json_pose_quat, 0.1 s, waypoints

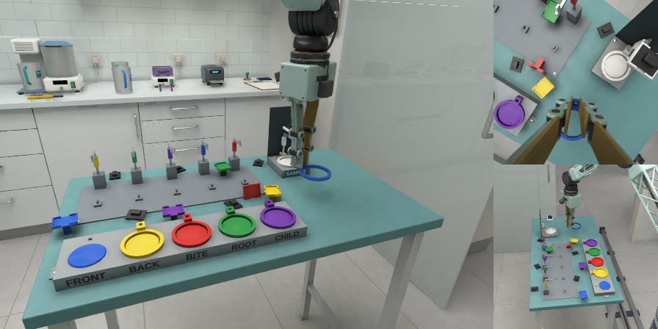R 497 -752 99, 2 -2 -100, 43 -90 2, 15. Base. Camera -153 -353 411, 85 -33 -41, -35 -94 2
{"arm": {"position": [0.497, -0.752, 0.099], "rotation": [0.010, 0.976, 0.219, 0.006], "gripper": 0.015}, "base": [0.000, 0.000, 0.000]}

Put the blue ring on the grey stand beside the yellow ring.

{"arm": {"position": [0.477, -0.723, 0.099], "rotation": [-0.002, 0.979, 0.204, -0.002], "gripper": 0.012}, "base": [0.000, -0.001, 0.000]}
